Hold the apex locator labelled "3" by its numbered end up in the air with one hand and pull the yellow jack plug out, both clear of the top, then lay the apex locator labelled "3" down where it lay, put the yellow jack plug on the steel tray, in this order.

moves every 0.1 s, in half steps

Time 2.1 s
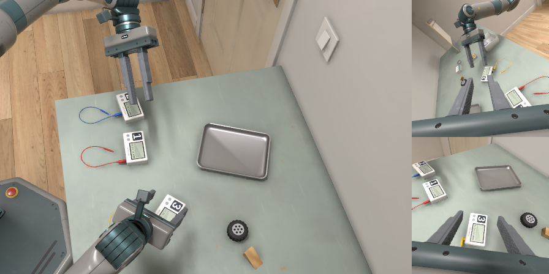C559 R498765357533572561588501452082e413749270 L478730407522549416413549506034e408734516

R514554536483504508500 L501494486504506496500
R506534516 L497496494
R501516507 L497496497
R500506500
hold
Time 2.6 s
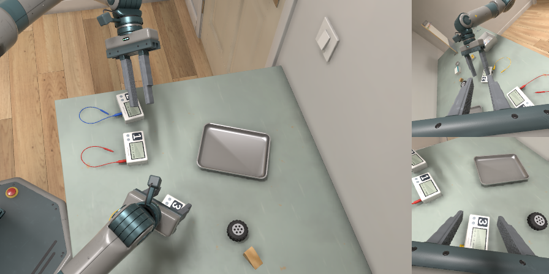C559 R500772362531578555587500450082e416749276 L479729406520550416414550509034e410732516

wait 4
R496496498 L496496498
L493494498
hold
R496496498 L496496498
hold
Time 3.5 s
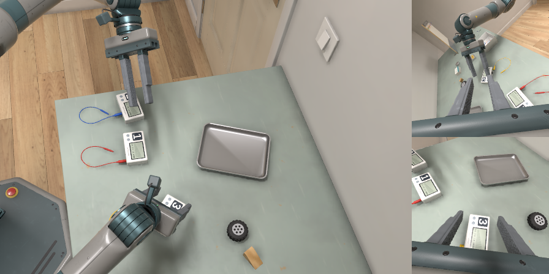C559 R500772362531578555587500450082e415749276 L478729405520550416414550509034e410732516

hold
hold
R499506501
R500514506
R502532509
R502546511
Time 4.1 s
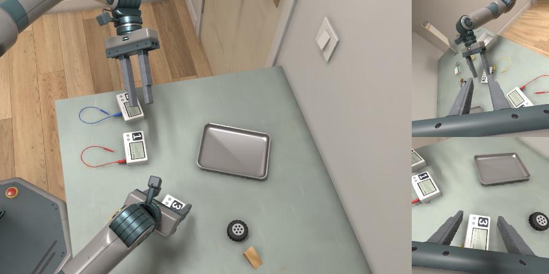C559 R501775363531578555587500450082e415749277 L478729405520550416414550509034e410732516

R502556509
R501556507
R500544503
R499530501
R497516500
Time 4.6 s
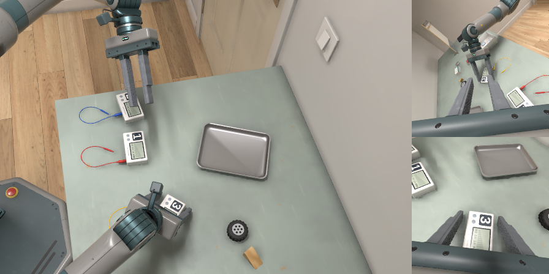C559 R501785364531578555587500450082e413754279 L478729405520550416414550509034e410732516

R497506500
hold
hold
R497498500500500500460
R497498500500500500460
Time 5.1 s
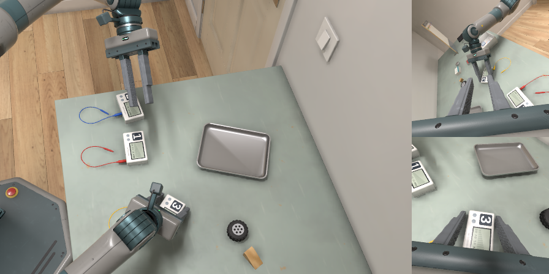C559 R501786364531578555587500450060e413754279 L478729405520550416414550509034e410732516

R497498500500500500460
R497498500500500500490
R497492500500500500490 L499498496501500499500
R497484500500500500490 L499498490502500496500
R499468499501502501500 L503496476506504492500
R499450499504506504500 L506496462509506486500
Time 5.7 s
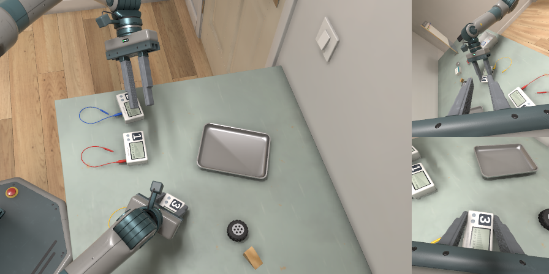C559 R501783364531578555587501450059e413754279 L479729404521551417415552510034e411731516

R497436500508510509500 L511494450514508482500
R496430501516518515500 L515496439515510478500
R497430503521524521500 L516494434517512477500
R500434500525528526500 L517494432517512477500
R506438500525530528500e509492516 L517494432517512477500
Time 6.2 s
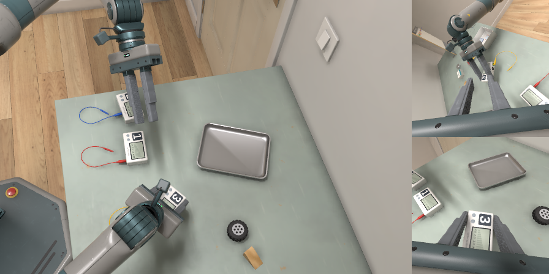C559 R501770364529575560578518439059e416750279 L483728391523557421424561523034e424716515

R511442498528530531500 L517494432517512477500
R520446495526530533500 L517494432518514478500
R526450493526530533500 L519492432518514478500
R530452492526528533500 L519494432518514478500
R532452490525528534500 L518496433518514478500
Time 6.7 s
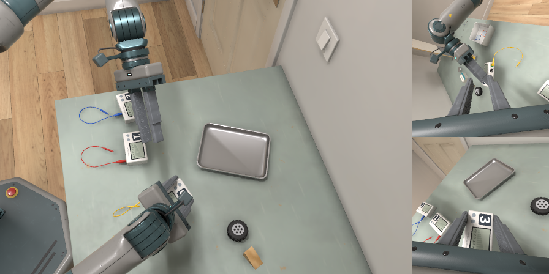C559 R505761364526570567559543432059e418747282 L487728379524563426436568536034e439692508

R532452488526528535500 L516504434518516478500
R532452490524528535500 L515514439518516478500
R529458490522524534500 L516526443517516480500e559430434
R525464491520520528500 L514536450518516481500e556446434
R517470495514514522500 L514538458515514484500
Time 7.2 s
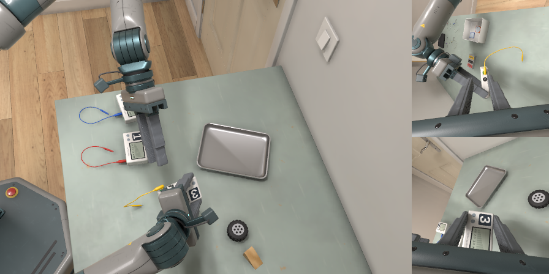C559 R512753362523564574534566433059e422741285 L491731367526568431450570551034e451675495

R510480496509510513500 L510532467512512487500
L506522476508508491500
L502512487
hold
L499500499501500499500
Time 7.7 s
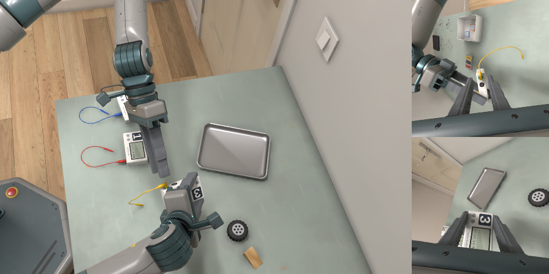C559 R514751361522562575527570434059e423739286 L493736362526570434458570558034e457671488

R497498500501500501500
hold
L496498498
hold
hold
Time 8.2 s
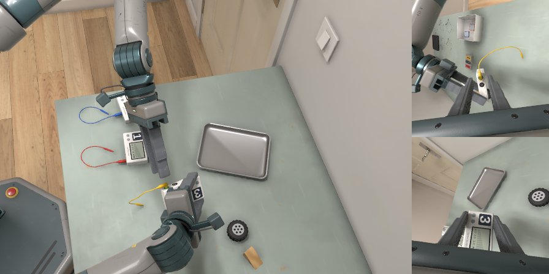C559 R514751361522562575526571434059e423739286 L493736362526571434458570558034e457671488

R496496498
hold
hold
hold
hold
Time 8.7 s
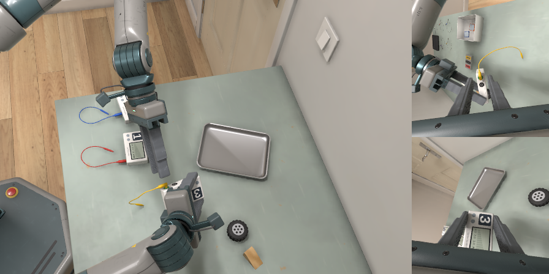C559 R514751361522562575526571434059e423739286 L492736362526571434458570558034e457671488

hold
hold
hold
hold
hold
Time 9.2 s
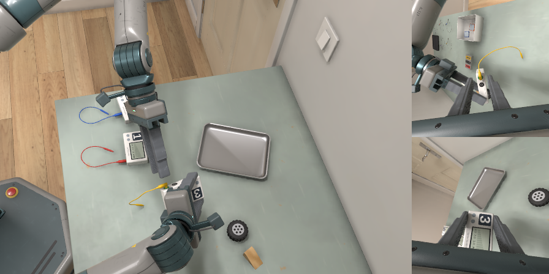C559 R514751361522562575526571434059e423739286 L492736362526571434458570558034e457671488

hold
hold
hold
hold
hold
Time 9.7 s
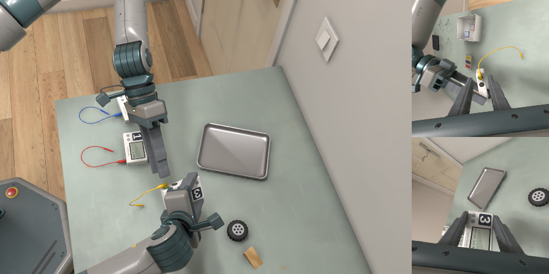C559 R514751361522562575526571434059e423739286 L492736362526571434458570558034e457671488

hold
hold
hold
hold
hold
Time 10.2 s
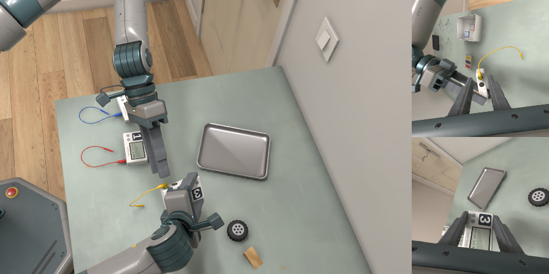C559 R514751361522562575526571434059e423739286 L492736362526571434458570558034e457671488

hold
hold
hold
hold
hold
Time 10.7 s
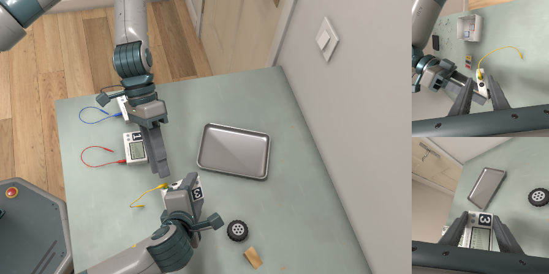C559 R514751361522562575526571434059e423739286 L492736362526571434458570558034e457671488

hold
hold
hold
hold
hold
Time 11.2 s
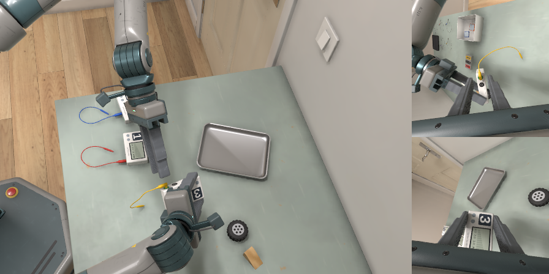C559 R514751361522562575526571434059e423739286 L492736362526571434458570558034e457671488

hold
hold
hold
hold
hold
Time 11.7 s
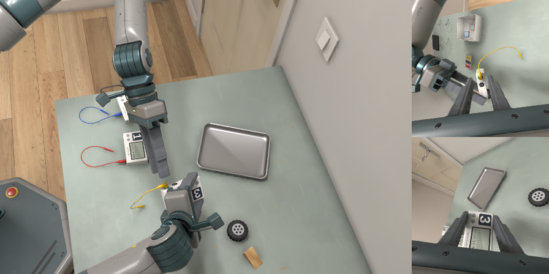C559 R514751361522562575526571434059e423739286 L492736362526571434458570558034e457671488

hold
hold
hold
hold
hold
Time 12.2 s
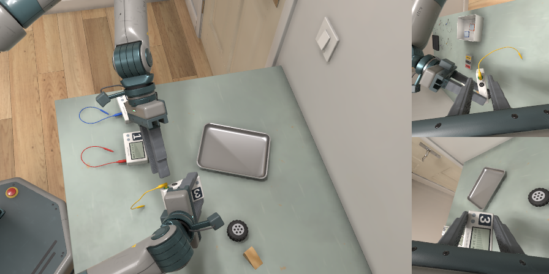C559 R514751361522562575526571434059e423739286 L492736362526571434458570558034e457671488

hold
hold
hold
hold
hold
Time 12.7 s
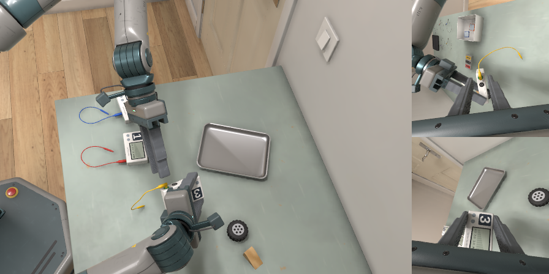C559 R514751361522562575526571434059e423739286 L492736362526571434458570558034e457671488

hold
hold
hold
hold
hold
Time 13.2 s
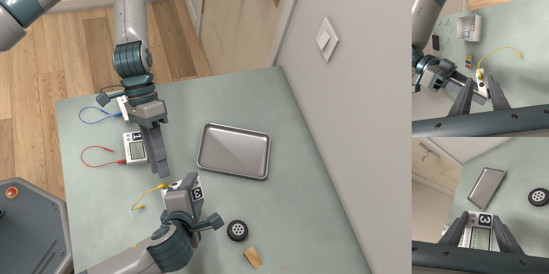C559 R514751361522562575526571434059e423739286 L492736362526571434458570558034e457671488

hold
L497502494
L498508489
L500518479
L500524473
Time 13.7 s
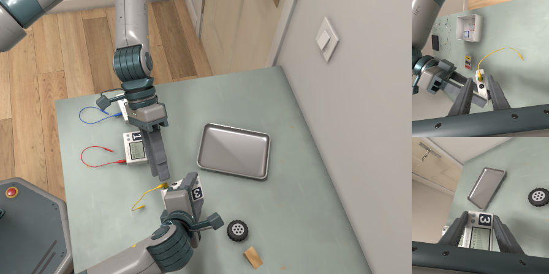C559 R514751361522562575526571434059e423739286 L493738361526571434458570558034e458670486

L503524470501498499500
L503524473
L501516480
L499510487
hold
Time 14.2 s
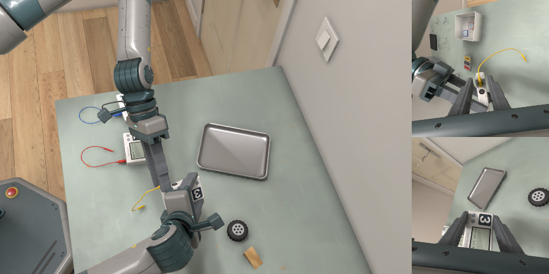C559 R514751361522562575526571434059e423739286 L494742356527571435458569558034e462669480

L497500497
hold
hold
L497498500500500500466
hold
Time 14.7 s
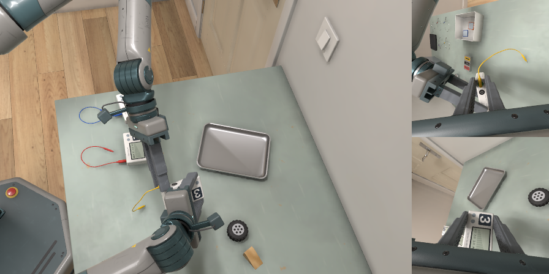C559 R514751361522562575526571434059e423739286 L494743356527571435458569558008e463669480

L497498500
hold
hold
L496494501500502500500
L495490507500504503500
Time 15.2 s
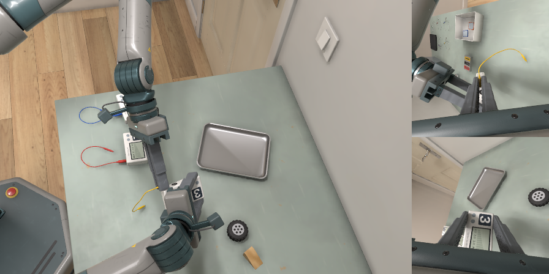C559 R514751361522562575526571434059e423739286 L494743356526571435458569559006e463669480

L494484514500504506500
L490476519500504506500
L490470525500504506500
L489466526500504503500
L487468525
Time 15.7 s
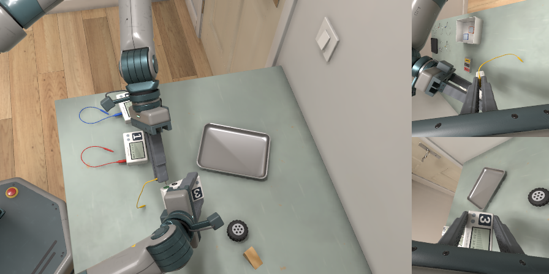C559 R514751361522562575526571434059e423739286 L493738360522572434457568559006e459669484

L489476518501502501500
L492484509
hold
hold
hold
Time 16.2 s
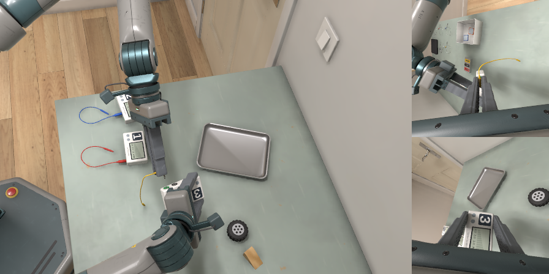C559 R514751361522562575526571434059e423739286 L492736362521572434457567560006e457669487

hold
hold
hold
hold
hold
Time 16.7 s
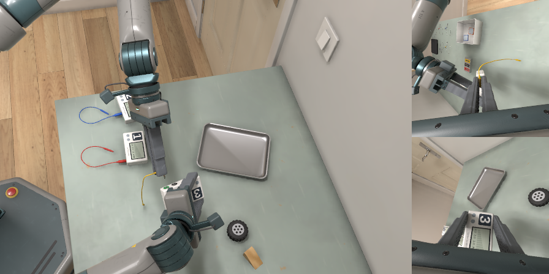C559 R514751361522562575526571434059e423739286 L492736362521572434457567560006e457669487

hold
hold
hold
hold
hold
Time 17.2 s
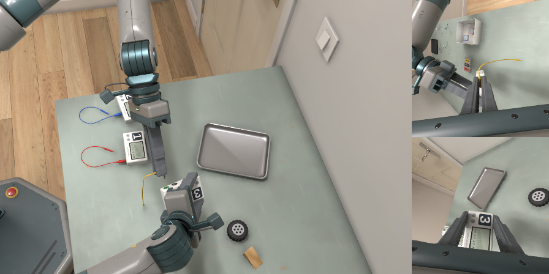C559 R514751361522562575526571434059e423739286 L492736362521572434457567560006e457669487

R494500500497498497500
R490506501495494491500 L496498501
R483516502490490482500
R477526504484484476500 L496496501500498503500
R473532506480480469500 L494492503498492507500
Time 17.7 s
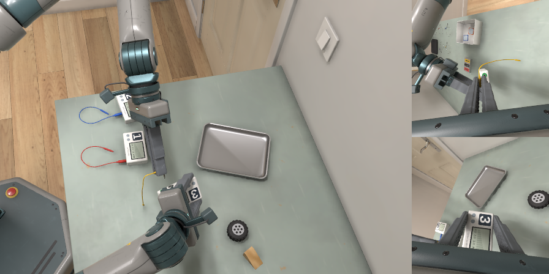C559 R512754362523564573537563432059e422741285 L492736363521572434456567560006e456669487

R468536507478476466500 L494488505498484515500
R466540507476474465500 L492486509496476522500
R466540507474472465500 L489482512497470530500
R466540507474472465500 L489480515497466532500
R466542507474470467500e485522492 L488478516497464535500
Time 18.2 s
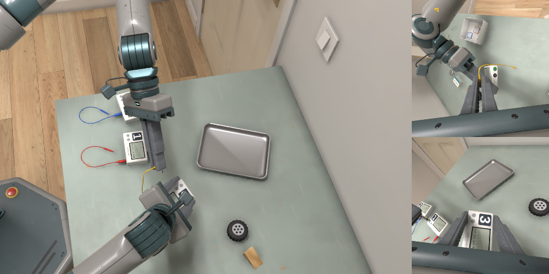C559 R506763363528570566562539432059e418746281 L491733365520574436435559548006e455668488

R467544505474470467500 L489480515497464535500
R471544504472470469500 L489478515497464535500
R479546503473470470500 L489480515497464535500
R484550501472470471500 L489478518497462535500e493500507
R490554498476472476500 L489478518498462537500
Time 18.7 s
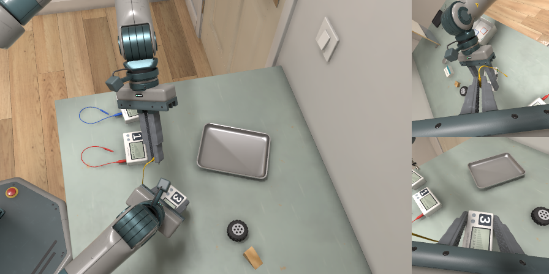C559 R501772364530576558581511442059e416750279 L489729368517577439413541527006e453666490

R495560497480476480500 L489478518497462535500
R496560496485484486500 L491480514498466531500
R497556497 L489482512499470525500
R496544498496496496500 L491486508499478520500
R497530500 L494490505499484514500
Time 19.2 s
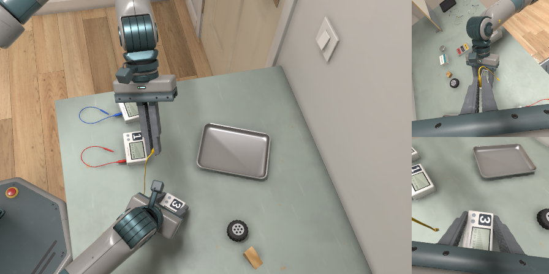C559 R501784364531578554586500450059e414753279 L488726371514579441403523507006e451665491

R497516500
R497506500
hold
R497498500499500499519
hold
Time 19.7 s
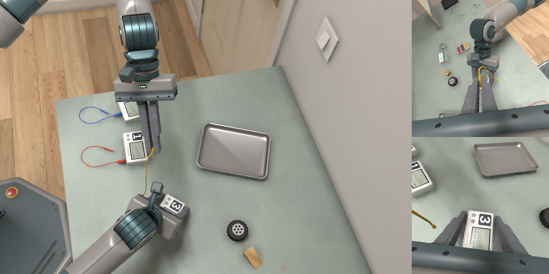C559 R501786364531578554586500450078e413754279 L488726371514580441402520504006e451665491

hold
hold
hold
hold
R496486498 L509498508500496500500
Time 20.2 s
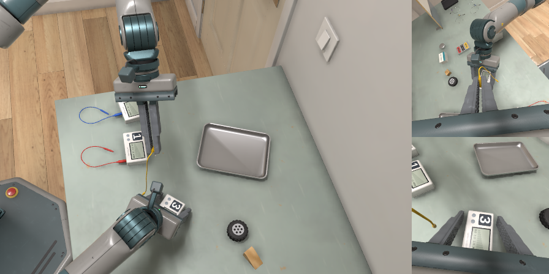C559 R501786364532578554586500450078e413754279 L488726371514580441402521505006e451665491

R496474498 L526498517499492501500
R492448494500506500500 L555496534498484504500
R487428488500512500500 L581496548498478504500
R473408476500524500500e501480475 L603496561498472507500
R462396464500532500500 L619498570498468507500e501524510
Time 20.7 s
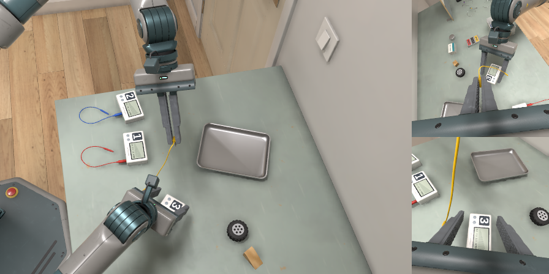C559 R499774362536578551582499443078e414751276 L502726380518579442402517492006e450668493

R454390455500540500500 L626498575497464505500e503522506
R450394450499544501500 L632498578497464505500e505520503
R453408456500540503500 L631498581497464505500
R462426464500534503500 L631500581496464504500
R474452477499522501500 L623506578497464503500
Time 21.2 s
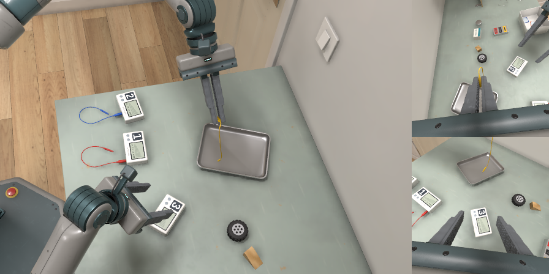C559 R490755354547579540564500423078e414746270 L528726395528579445406511468006e450671494

R485474486499512501500 L611518573499466501500
L581540564499474501500
L549568552500480503500
R496496498 L513600542
L488622535501494501500
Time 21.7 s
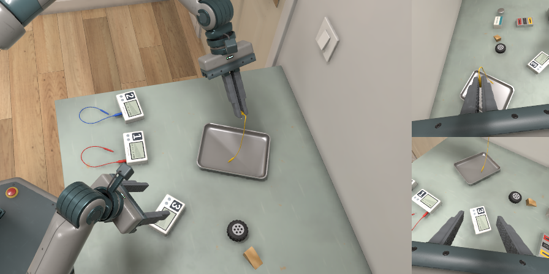C559 R489753352548579538562500421078e414745269 L542738407534579449412509454006e452674494

L473636530503498503500e496556520
L465640526e498554515
L463640525501500504500e501538507
L465638524501500504500e506526500
L468624521e515510490
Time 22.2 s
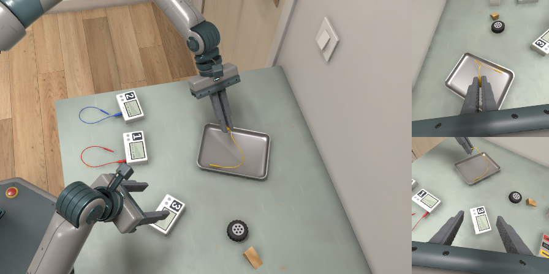C559 R489753352548579537562500421078e414745269 L536766412532580450412507454006e451683497

L473608518e519502483
L481580512501500501500
L488556508
L494532503e518494481
L496520501e515492484
